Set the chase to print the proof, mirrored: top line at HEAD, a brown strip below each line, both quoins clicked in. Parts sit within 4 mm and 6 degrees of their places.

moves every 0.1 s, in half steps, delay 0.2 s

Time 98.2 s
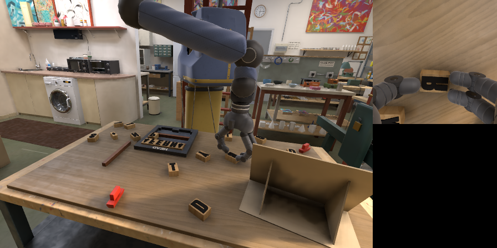C521 R550591393500600500568500427040t500467659i515529660m485529660e457466431

Rt500505498m500498499
Rt500505498i500497499m500497499
Rt500506498i500496499m500496499
Ri500495498
Rm500495498
Rt500507497i500494498m500494498
R500494504500498500500
R491478507500492500500
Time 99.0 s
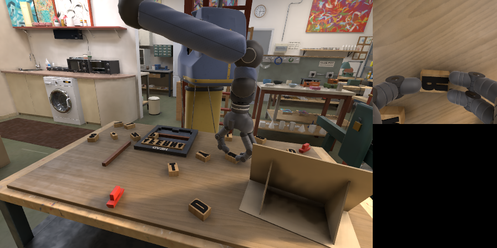C521 R550591393500600500568500427039t500468659i515530660m485530660e456466431

R478462514500480500500t500509497i500493498m500493498
R453456525500460500500
R432462537500444500500e433464527
R421470542500436500500t500510496i500491497m500492497
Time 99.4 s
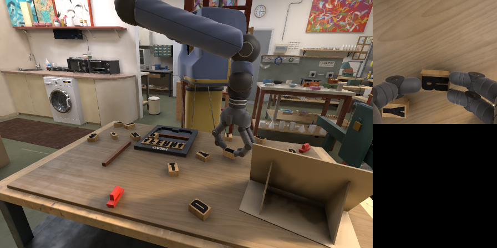C521 R544585396500600500580500440039t500469659i515530661m485530660e450462434

R419476544500432500500
R419484542502432500500t500511495i500490496m500490496
R419490544502432502500e425486540
R421492544502432502500t500512494e427488543
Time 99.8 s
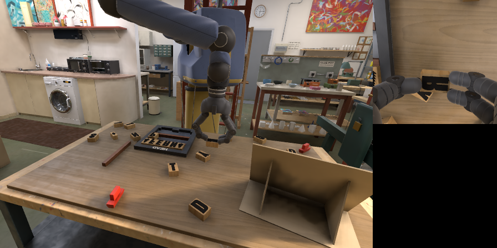C521 R526580405501600499599499486039t500469659i515530661m485530660e432456442

R421494544502432502500e427488547
R419496544500432500500e426494553
R419496542500432500500e424498556
R419496542502432502500e432502553
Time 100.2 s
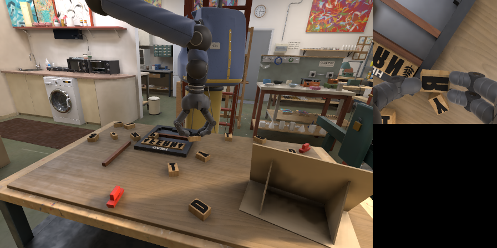C521 R508579414501600499593500538039t500469659i515530661m485530660e415453453

R419500544502434502500e429504559
R421500544500434500500e431506565
R421500542500434500500
R428504539500438502500
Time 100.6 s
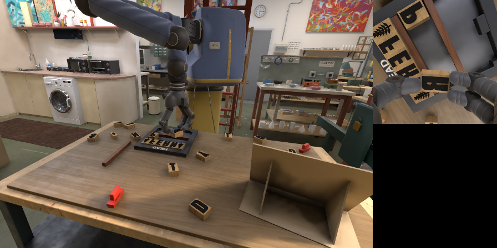C521 R490580424501600499562500579039t500469659i515530661m485530660e399453467

R440510532502448502500
R463512522502466502500
R483512512500484502500
R493506505500494500500
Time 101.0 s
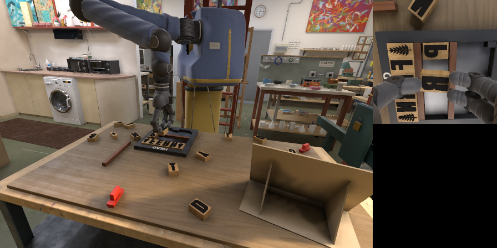C521 R477582430500600500528500596039t500469659i515530661m485530660e389456478

R500500502500498500500
R502496502
hold
hold
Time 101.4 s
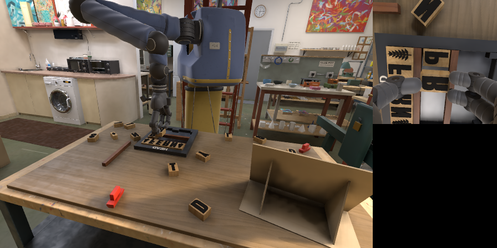C521 R475583431500600500525500597039t500469659i515530661m485530660e388457479

R502500502500500502500
R502504502500500504500
R502512504500500504500
R502516504500500504500e514498485
R502518502501500506500e514500481
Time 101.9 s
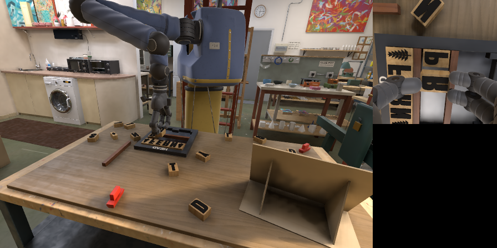C521 R475584431498600500525501597039t500469659i515530661m485530660e390457477

R500516502501500506500e516506482
R498512504e507508493
R498506504t500510496i500492497m500492497e498504502
R498500504t500503499i500497499m500497499
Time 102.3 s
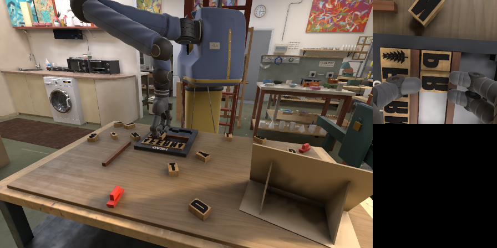C521 R475589431495600501525500597039t500469659i515530661m485530660e393457474

Rt500499500i500501500m500501500
Rt500498500i500502500m500502500
Rt500497500i500503500m500503500
Ri500502500m500502500
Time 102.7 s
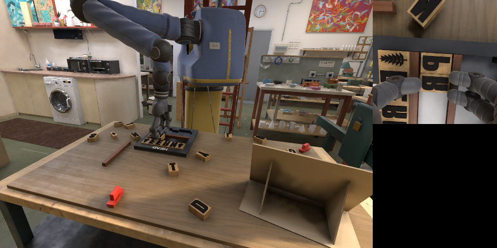C521 R475589431495600501525501597040t500468659i515530661m485530660e392457474

hold
Rt500500499
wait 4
R500486504
R493476507500502500500
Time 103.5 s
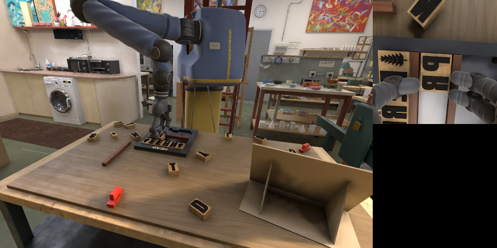C521 R474589431495600501525501597044t500466659i515533661m485533661e392457474

R470474521499512494500
R444476538497522490500t500498500i500502499m500502499
R418484554497530492500
R409490559500534498500m500501500
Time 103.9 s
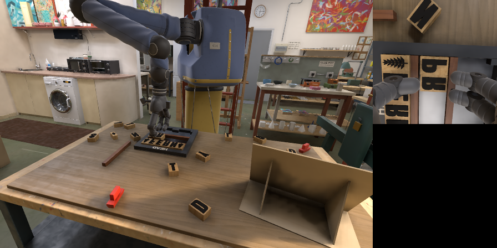C521 R470585434498600500531500595044t500466659i515533661m485533660e382459487

R407496559500536500500
R409500559500536502500
R407502561502536502500
R405500560502536502500
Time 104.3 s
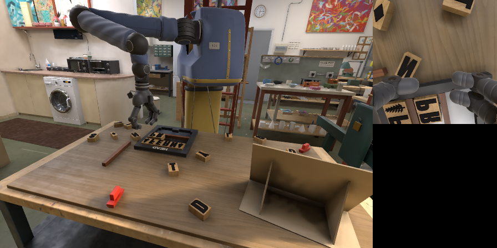C521 R450584446501600499554500584047t500464659i515534660m485534660e368468514

R405502560500536502500
R407504561500536502500
R418506554502532502500e481520609
R431506545502528502500e487498585
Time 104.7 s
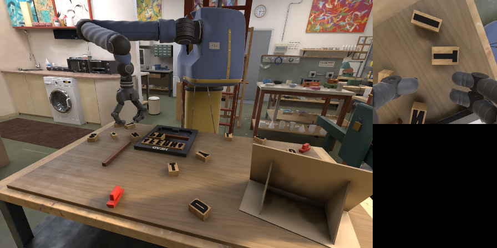C521 R428585459501600499575500566047t500464659i515534660m485534660e360477543

R455508529500518502500e495490552
R476508516500510502500e497486524
Re499492506
R500500502
